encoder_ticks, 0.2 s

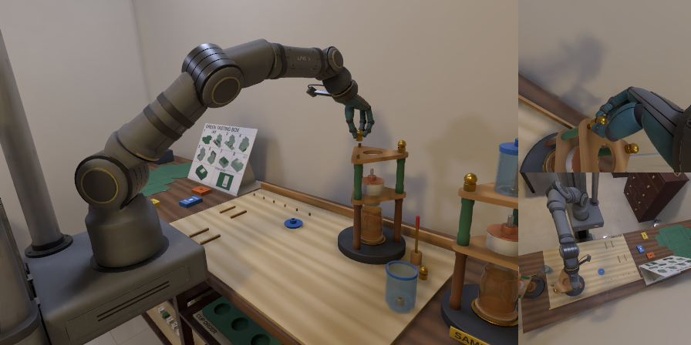R joints 43 47 54 63 -51 49 21, 653 -139 317, 4 -3 -100, 98 -22 4, 9, tips 13 27 104, 19 49 105, 3 49 105. Torso joints 568. Base. Camera -94 -618 492, 60 74 -30, 76 -65 -8
2538,2580,2663,2762,1470,2605,2287,9,13,27,104,19,49,105,3,49,105,568,0,0,2048

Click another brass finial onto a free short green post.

2542,2574,2654,2787,1461,2580,2303,0,14,37,101,17,40,102,4,45,103,568,0,0,2048
